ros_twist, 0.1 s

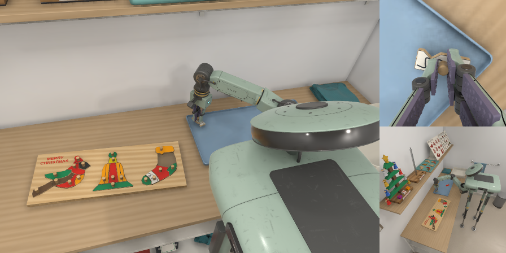R 721 22 49, 0 0 -100, 81 58 0, 11. Base. Camera -183 368 976, 66 -22 -72, -26 -96 6

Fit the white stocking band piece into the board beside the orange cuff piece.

twist: {linear: {x: -0.035, y: 0.036, z: 0.057}, angular: {x: 0.00, y: -0.01, z: -0.42}}
gripper: {position: 0.007}
cmd_vel: {linear: {x: 0.000, y: 0.000}, angular: {z: 0.00}}
